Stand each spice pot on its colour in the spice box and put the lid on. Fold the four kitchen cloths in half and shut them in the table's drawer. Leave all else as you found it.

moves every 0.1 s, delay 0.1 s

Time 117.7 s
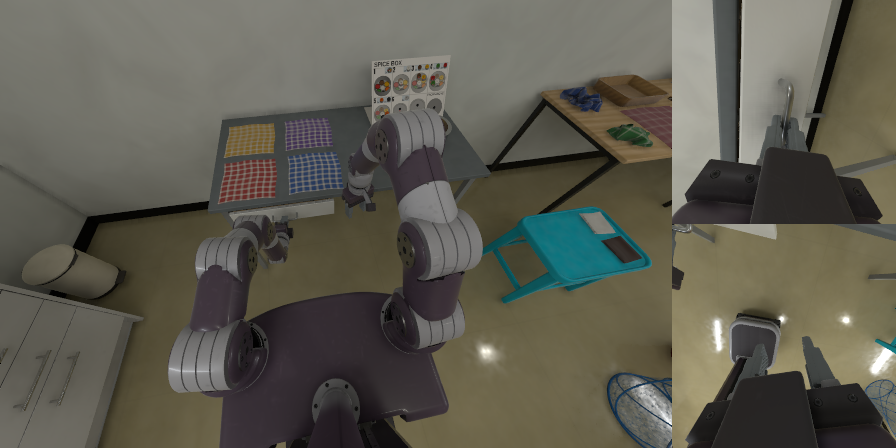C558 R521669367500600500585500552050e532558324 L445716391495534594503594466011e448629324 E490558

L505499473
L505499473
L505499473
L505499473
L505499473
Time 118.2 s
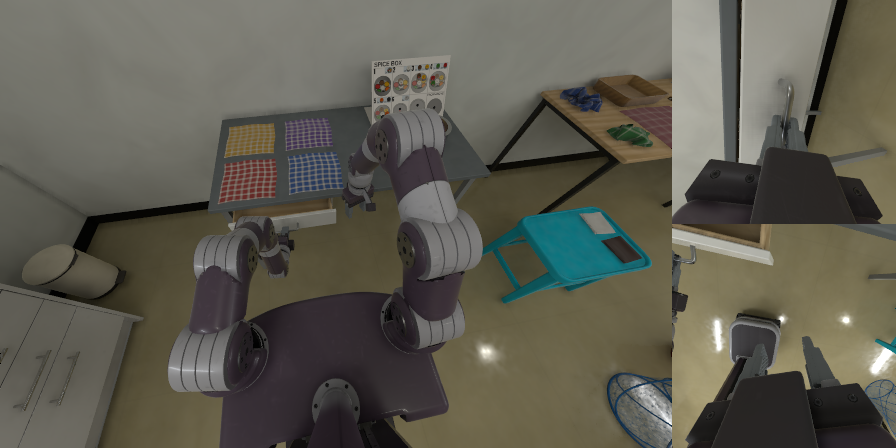C558 R521669368500600500585500552050e532558324 L447716377495534594503594466011e450628322 E490558

L505499473
L505499472
L505499472
L505499472
L505499473
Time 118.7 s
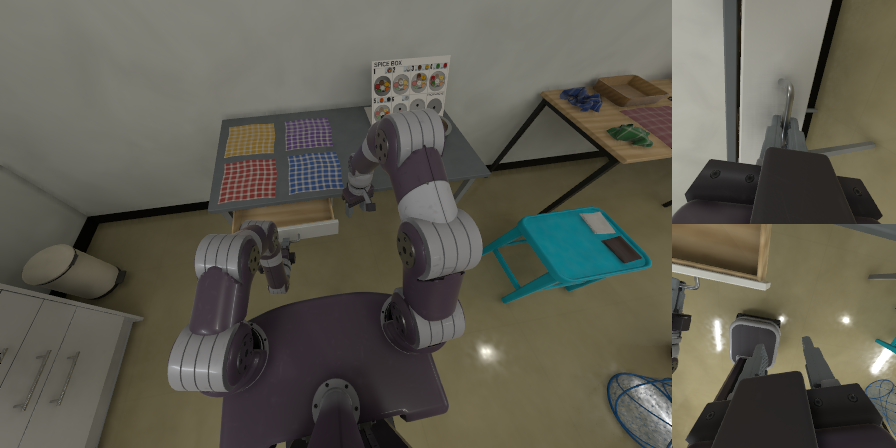C558 R521669368500600500585500552050e532558324 L449716363495534594503594466011e453630319 E490558

L505499472
L505498473
L504498475
L504498479
L503498483
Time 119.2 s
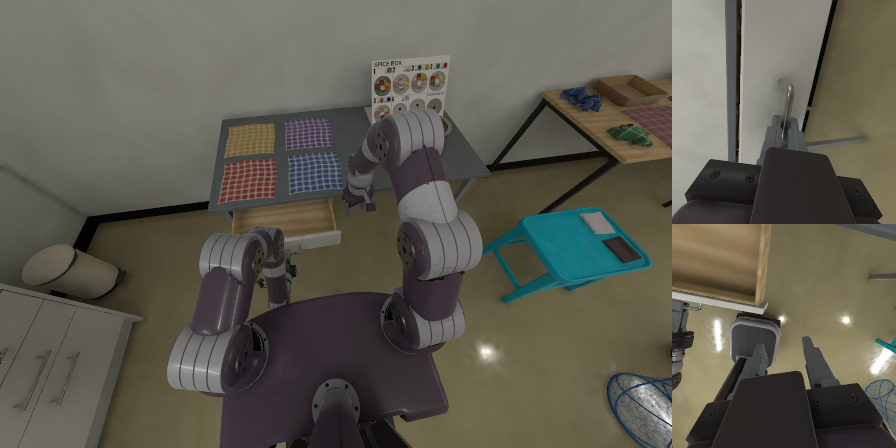C558 R521669368500600500585500552050e531558324 L452716350495535594503594465011e457632316 E490558

L502498488
L501498493
hold
hold
hold
Re500501502 Le500503505
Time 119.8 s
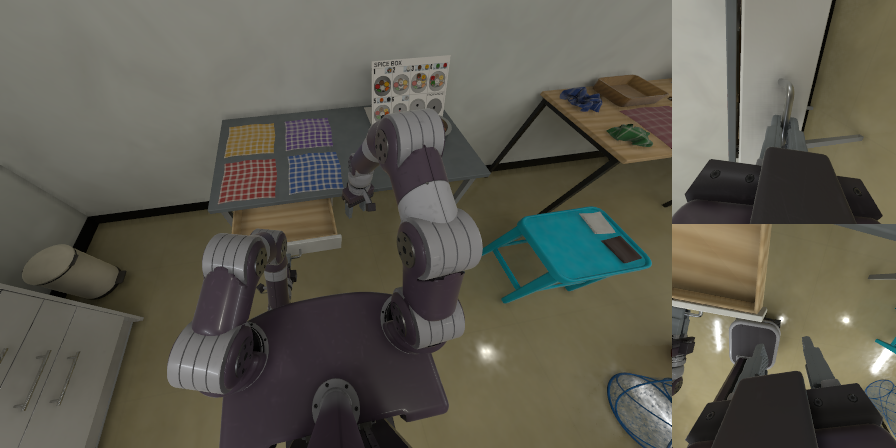C558 R521669368500600500585500552050e531558324 L452717347495535594503594465011e458633315 E490558

hold
Le501504508
Re500501502 L501498496e501503505
L501498493e502504503
L502498490e503504499
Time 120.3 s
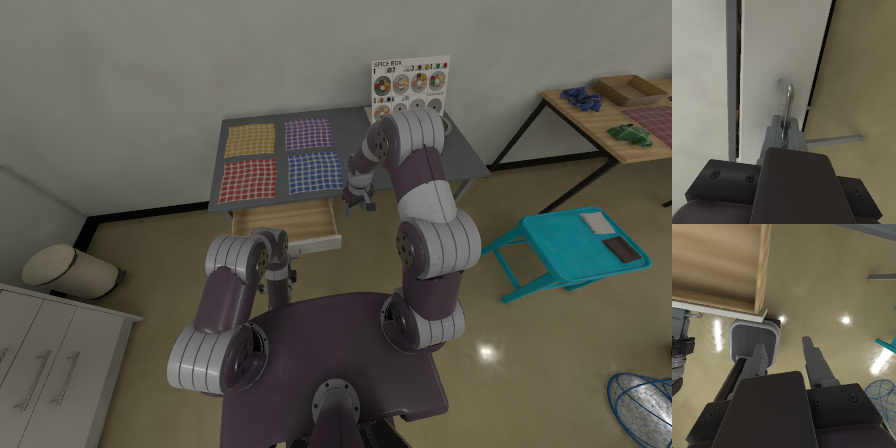C558 R521669368500600500585500552050e531558324 L452716346495535594503594466011e459634318 E490558

L502498488e504504496
L503499485e506505495
L503499484e507505494
L503499484
L502499485
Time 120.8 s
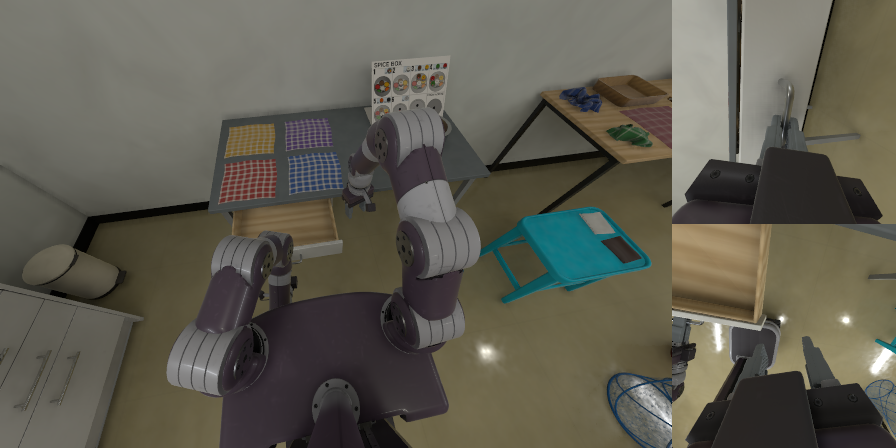C558 R521669368500600500585500552050e531558325 L454717339495534594503594466011e463637315 E490558

L502499485
L503499484
L503499484
L503499484
L503499484
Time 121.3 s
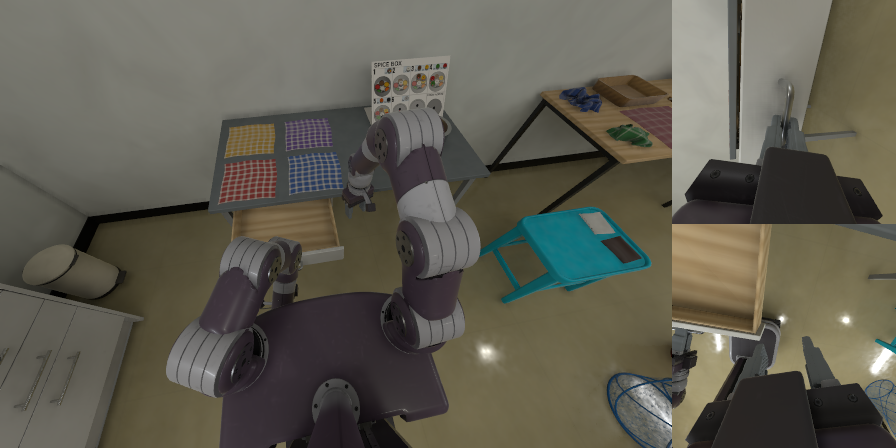C558 R521669368500600500585500552050e531558325 L455717332495534594503594466011e469640311 E490558

L502499485
L502500485
L502500484
L502500485
L502500487
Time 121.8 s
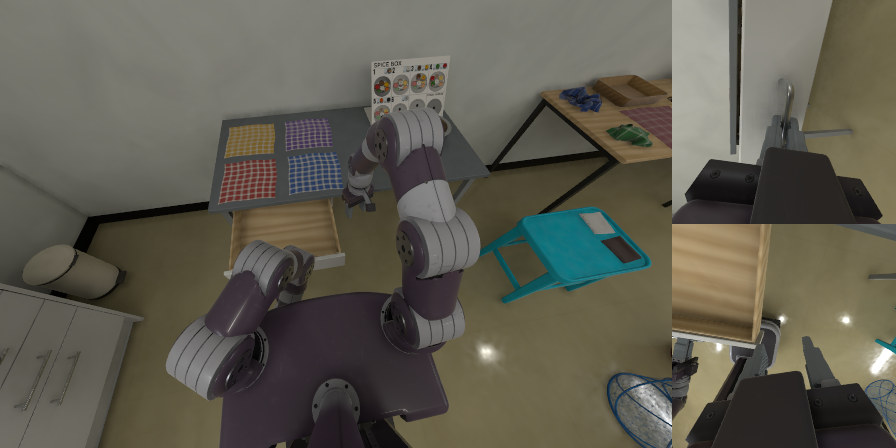C558 R521669368500600500585500552050e531558325 L456717325495534594503594466011e477642305 E490558

L501499490
L500499493
L500499495
hold
hold
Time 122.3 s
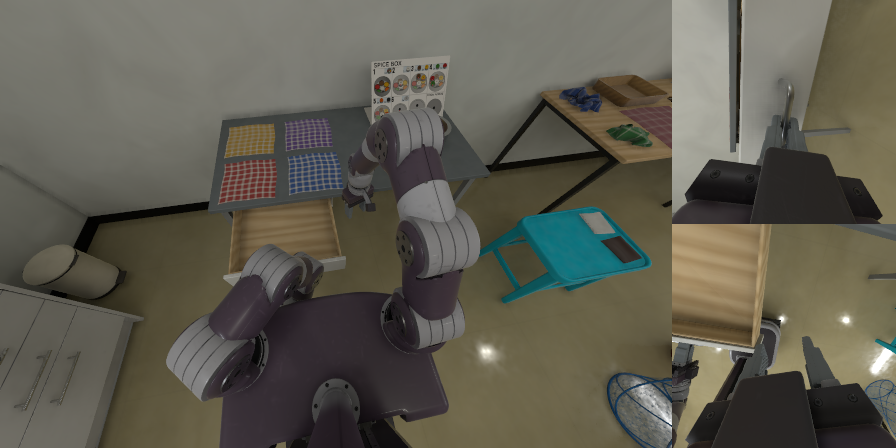C558 R521669368500600500585500552050e531558325 L457717323495534594503594466011e482643301 E490558

hold
R499499500500498500500 L499499498500501502519
R499500501500497500500 Le500503502
Le504506505
R499499500e500502501 L501500500e506508507
Le507510509
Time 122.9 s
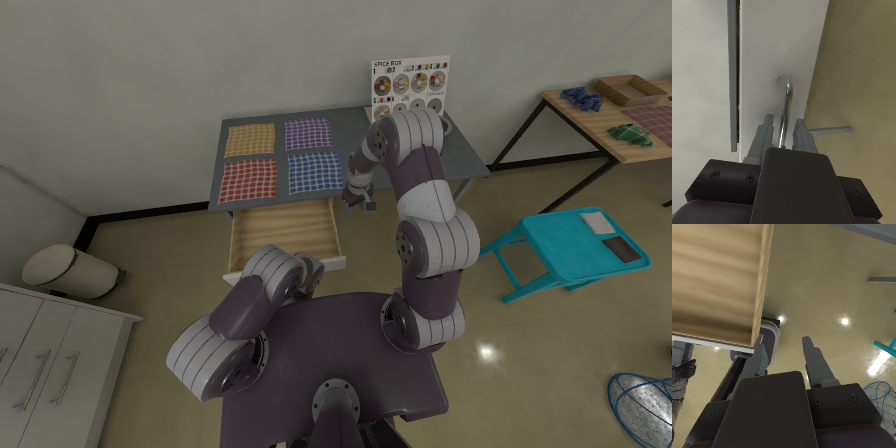C558 R521668369500600500584500554050e531558325 L456716322495535594501594465030e483643303 E490558

hold
R499500500500497500500 L501498497498501499500
R498501502500494500500 L502497494495501498500
R497501504500492500500 L503496490491502498500
R497501504500491500500 L504496487487504497500
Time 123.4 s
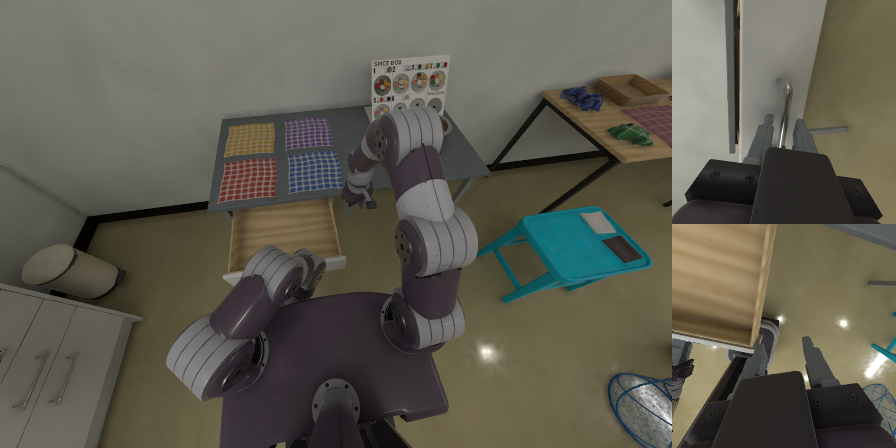C558 R520668370500600500581500559050e531558326 L457715321497539592502592461030e483641305 E490558

R498501504501491500500 L504498484484504497500
R497501504501491500500 L505500484483504497500
R497501504500491500500 L506505484483504497500
R500499499500500500500 L500499499500500500500
hold
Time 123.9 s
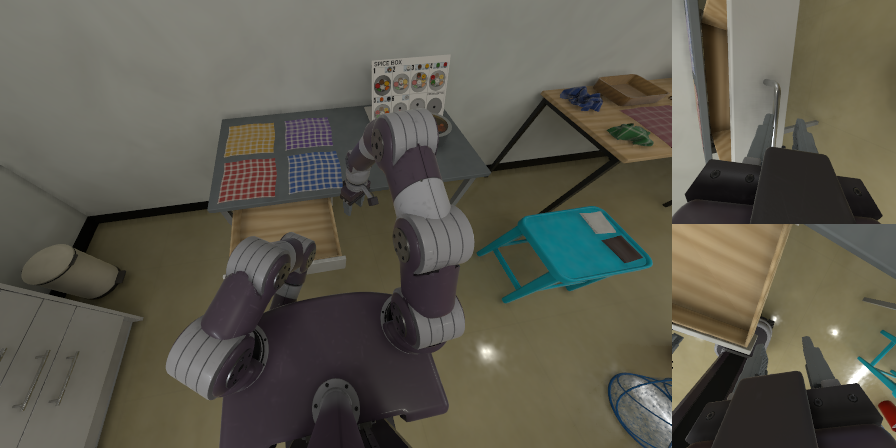C558 R519669372500600500571500571050e530560327 L459716314504562578503578438030e477633312 E490558

hold
hold
hold
L500501499
R499499500500499500500 L501504495497500500500
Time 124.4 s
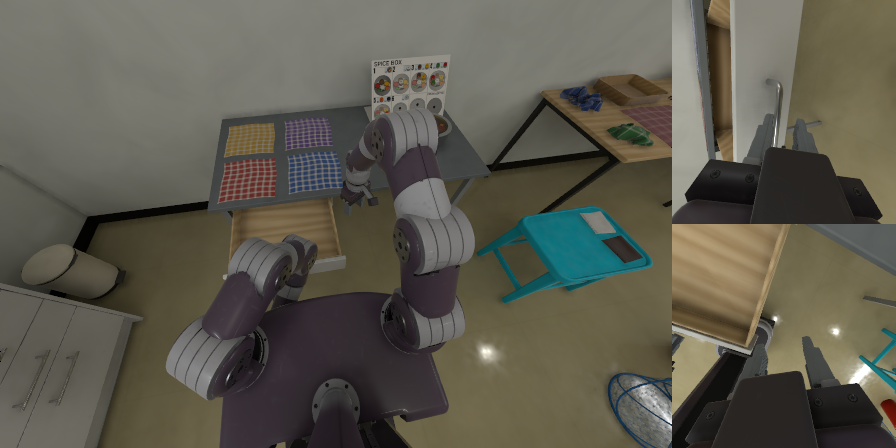C558 R519669371500600500573500568050e530560327 L458715316502557582503582443030e478634311 E490558

R499499500500497500500 L501509490494500500500
R499500501500495500500 L502516485490501499500
R498501503501494500500 L502521481487501499500
R497501504501494500500 L502523479485501499500
R498501503500493500500 L503523479484502500500
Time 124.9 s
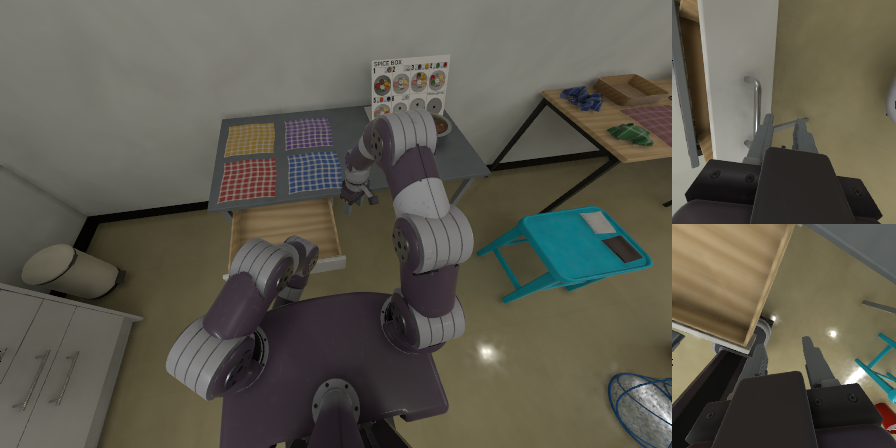C558 R519670373500600500568500573050e530561328 L459723309503569572503572431030e479636310 E490558

R498500503500493500500 L503522480484502500500
R498500503500493500500 L502521481484502499500
R498500503500493500500 L502518485483501500500
R497501503500493500500 L502514489483501500500
R498501503501493500500 L502511493484500500500
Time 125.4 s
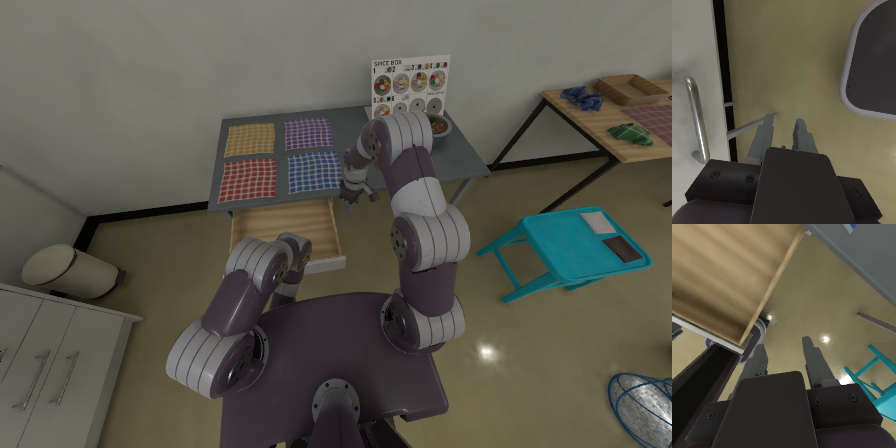C558 R518670375500600500558500581050e529562329 L460734300505587550501550413030e473633316 E490558

R498501503501493500500 L501509494484500500500
R498500503500493500500 L501507495484500501500
R498500503500494500500 L502502498483500501500
R498501503500494500500 L503487506484499501500
R498501503500493500500 L504471512485498502500
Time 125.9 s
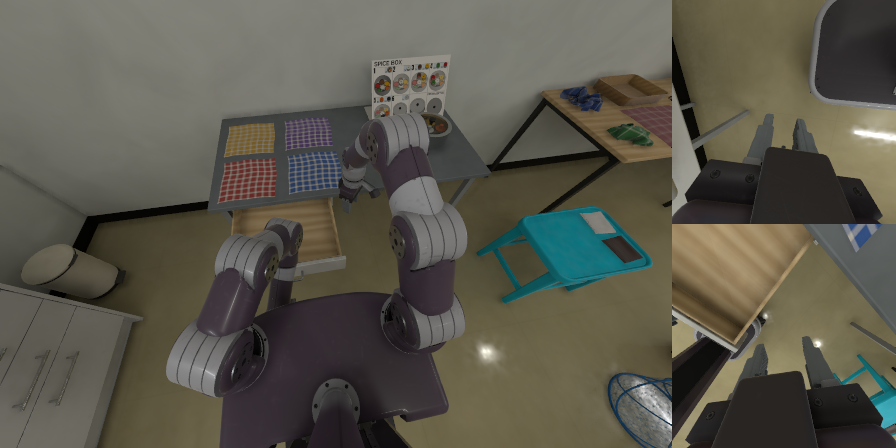C558 R517671377500600500548500588050e529564331 L461737298504597523501523403030e468622323 E490558

R498501503500493500500 L505463516485497503500
R498500503501493500500 L505461516486497503500
R497500503501493500500 L504459515490498502500
R497501503500493500500 L502458514494498501500
R497501503500493500500 L500458513
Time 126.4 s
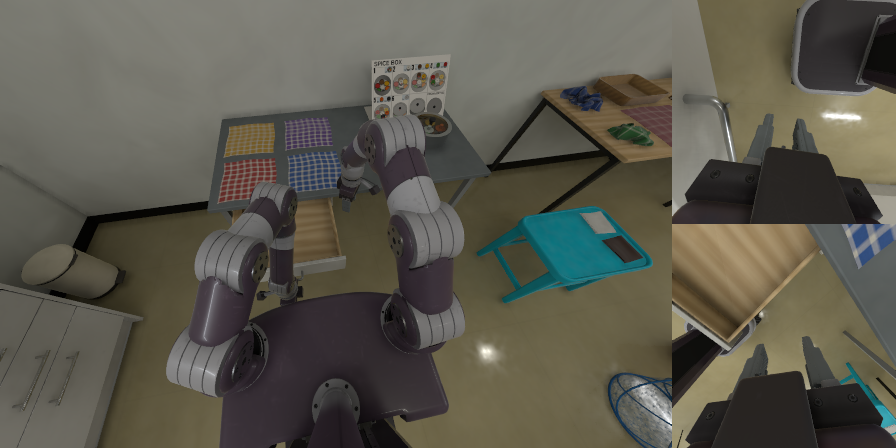C558 R515672379500600500536500593050e528566332 L463718306500600502504502400030e468592325 E490558

R498500503501493500500 L500458512
R498500503501493500500 L500458512500499500500
R498500503500493500500 L500459513500499500503
R498501503500493500500 L500462517500499500500
R498501503500493500500 L500466522500498500500
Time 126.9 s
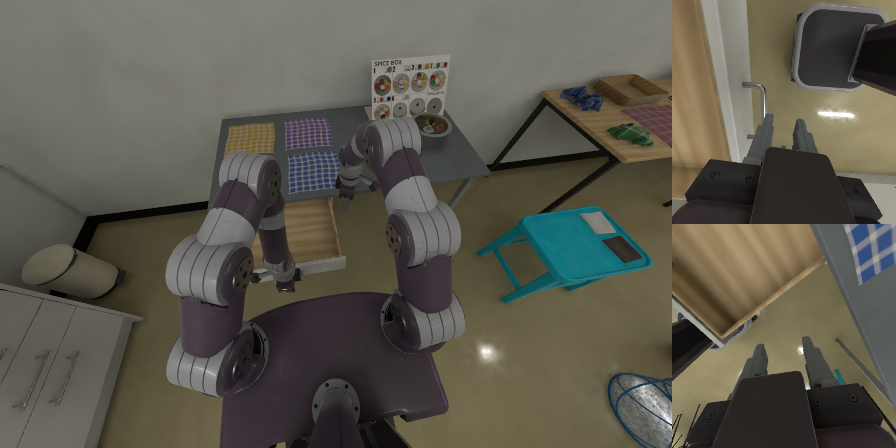C558 R514673381500600500523500597050e527568333 L463696312500600500506500400033e464568317 E490558

R497501503501493500500 L500473529
R497501503501494500500 L501479536500498500505
R498501503500494500500 L501482540500497500500
R498500503500493500500 L501483540500497500503
R498500504500493500500 L501484540
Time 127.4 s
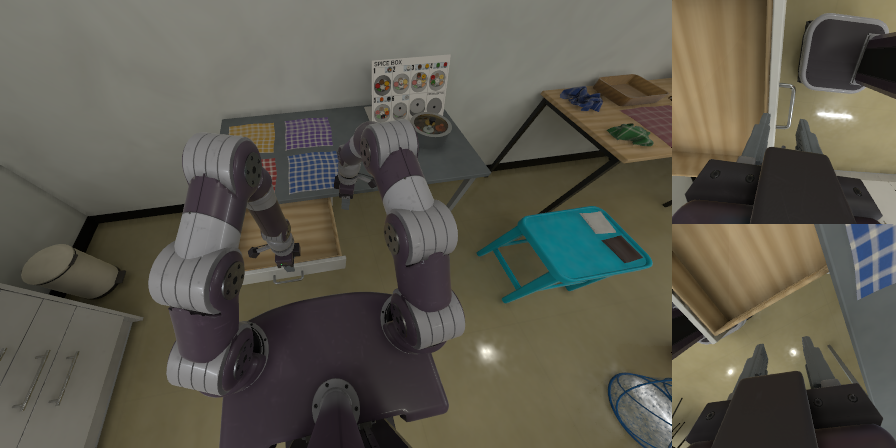C558 R513674383500600500511500599050e527569334 L463684330500600500510500401041e461559313 E490558

R498500503500493500500 L500486540500498500503
R498501503501493500500 L500490541
R498501503501493500500 L500493542501498500503
R498501503500493500500 L500495542501498500500
R498500503500493500500 L499496543501498500503
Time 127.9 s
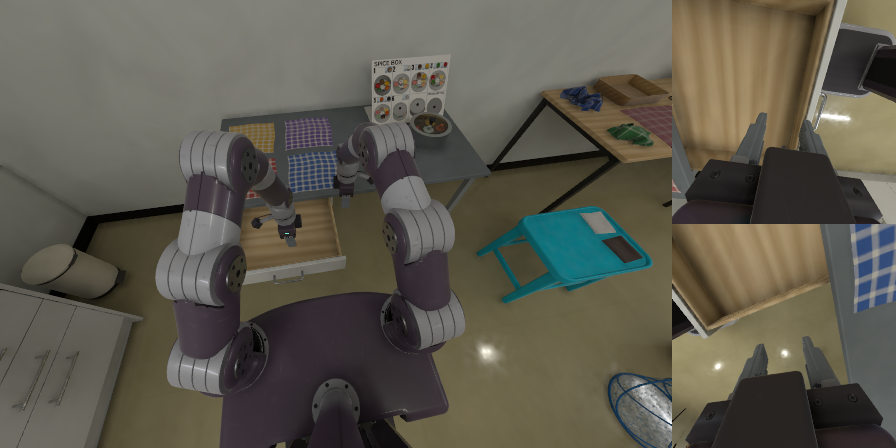C558 R512675385500600500498500600050e526571335 L463678352500600499513499401047e459562317 E490558

R498500503500493500500 L499496543
R498501503500493500500 L499496541501498500500
R498501502500494500500 L500496537
R498500502501495500500 L500496531501499500500
R499499501501496500500 L500497523501499500500
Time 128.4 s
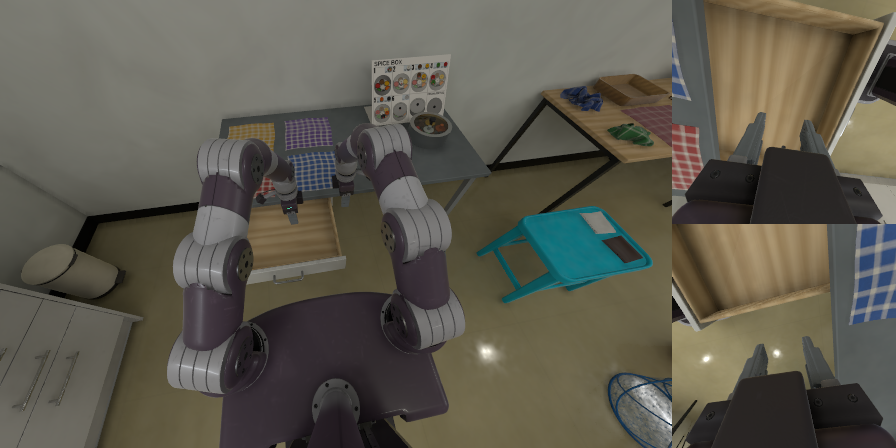C558 R511675387500600500486500599050e526573336 L463676373500600499516499401050e458572324 E490558

R499499501 L500498516
R499499500500499500500 L500498509
hold
hold
L500500498
